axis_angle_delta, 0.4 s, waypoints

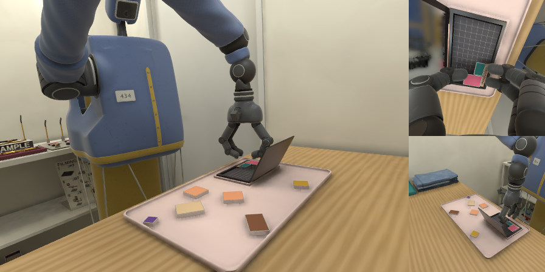R 516 193 48, 0 0 -100, -93 -36 0, 35, tips 0 -30 159, 15 28 160, -15 28 160. Camera 1055 -328 260, -81 55 -18, 57 82 -7

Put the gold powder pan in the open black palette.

position: 4.5 -0.1 4.8; rotation: 0.00 0.00 1.00 26.7; gripper: 3.6; thumb: 0.0 -0.1 0.0; index: 0.0 0.1 0.0; middle: 0.0 0.1 0.0
